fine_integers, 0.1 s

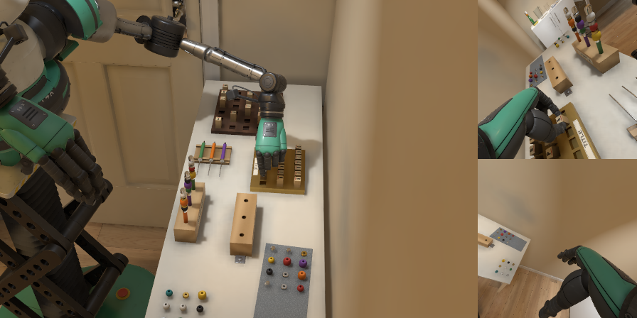R 368 -307 479, -1 0 -100, 100 0 -1, 96, tips 15 -12 123, 21 106 124, 4 106 125, -13 107 122, -28 104 102. L 516 250 48, 1 0 -100, -23 97 0, 4, tips 16 -33 125, 16 -59 126, 6 -45 63, -10 -43 56, -22 -41 51. Base. Camera 795 -789 1036, -24 71 -66, 95 31 0
36755,-30749,47891,-22157,-22173,81,9600,1497,-1206,12306,2111,10566,12423,396,10633,12532,-1254,10669,12162,-2815,10436,10223,51564,25046,4817,-3658,31149,-49,359,1573,-3327,12451,1565,-5869,12564,614,-4504,6294,-994,-4296,5578,-2168,-4140,5102,0,0,0

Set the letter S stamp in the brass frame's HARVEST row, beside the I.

36755,-30740,47888,-22158,-22174,85,9600,1492,-1200,12307,2112,10562,12425,393,10631,12533,-1256,10666,12164,-2816,10434,10224,51578,25045,4684,-3661,31149,-44,0,1673,-3727,12351,1665,-5469,12464,606,-4447,6305,-1007,-4325,5555,-2128,-4139,5103,0,7,1
